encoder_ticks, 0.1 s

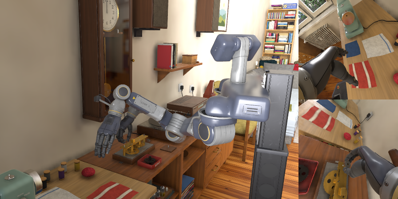R joints -10 57 33 62 8 -102 -71, 612 -155 125, -1 0 -100, 48 88 -1, 18, tips 15 30 124, 24 62 125, 7 64 125, -10 43 56, -22 42 51. L joints -46 77 56 81 -95 -100 59, 533 210 248, 12 -11 -99, 3 -99 11, 96, tips 15 12 123, 21 -106 124, 4 -106 125, -13 -107 122, -28 -104 102. Torso joints 518. Base. Camera -1 1128 709, 34 -91 -24, -94 -35 2
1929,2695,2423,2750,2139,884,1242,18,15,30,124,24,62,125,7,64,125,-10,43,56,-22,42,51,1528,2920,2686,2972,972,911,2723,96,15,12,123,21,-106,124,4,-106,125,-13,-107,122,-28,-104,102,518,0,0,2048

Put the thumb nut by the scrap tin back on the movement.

1934,2694,2421,2725,2150,899,1216,3,17,48,119,22,55,122,6,55,121,-11,43,56,-21,41,51,1528,2920,2686,2973,972,911,2722,96,15,12,123,21,-106,124,4,-106,125,-13,-107,122,-28,-104,102,518,0,0,2048
